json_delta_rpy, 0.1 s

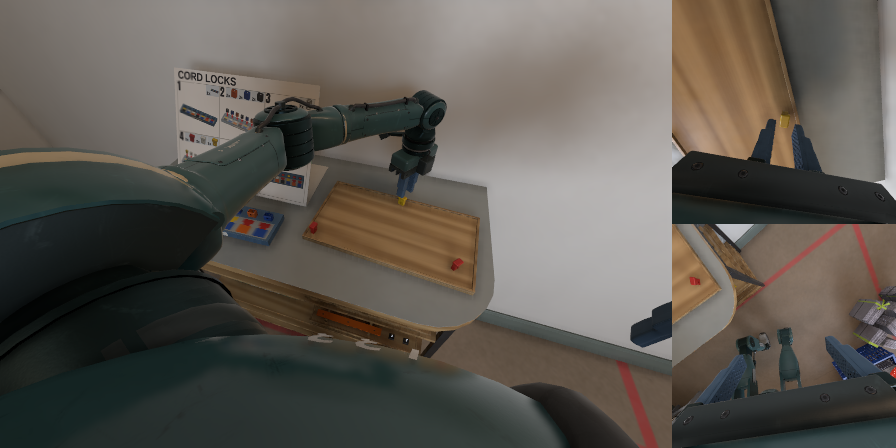R 343 -176 1032, 0 0 -100, 0 -100 0, 110. L 610 245 832, 0 0 -100, 98 -20 0, 24. Base. Head 40 48. Camera 90 50 1281, 52 43 -74, 64 -77 0

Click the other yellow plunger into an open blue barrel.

{"left": {"position": {"x": 0.8, "y": 0.3, "z": -4.1}, "rotation": {"roll": 0.0, "pitch": 0.0, "yaw": 1.5}}}
